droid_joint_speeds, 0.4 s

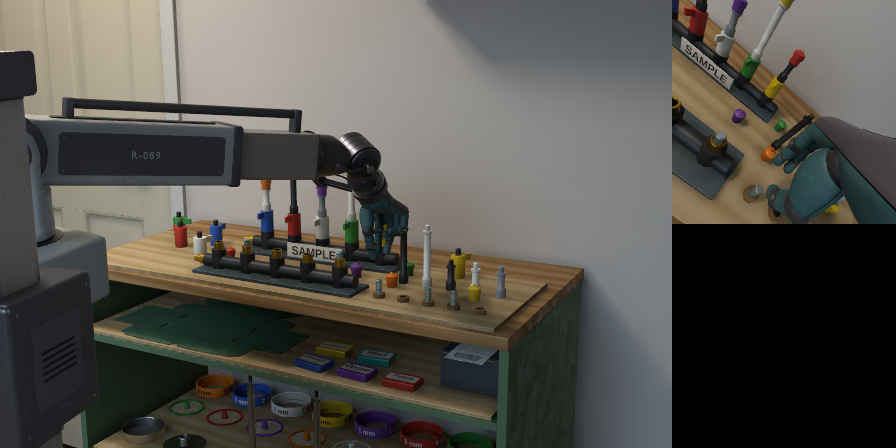R joints 38 84 128 22 -52 -37, 641 -374 944, 1 0 -100, 99 -17 1, 23, tips 15 29 122, 24 66 123, 6 67 123, -9 31 79, -18 32 70. Torso joints 711. Base. Camera -946 -863 1384, 92 33 -23, 34 -94 -1

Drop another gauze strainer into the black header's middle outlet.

[0.28, -0.07, 0.115, 0.17, -0.07, -0.35, 0.76, 0.000, 0.000, 0.000, 0.000, 0.000, 0.000, 0.000, 0.000, 0.000, 0.000, 0.000, 0.000, 0.000, 0.000, 0.000, 0.000, 0.000, 0.000, 0.000]
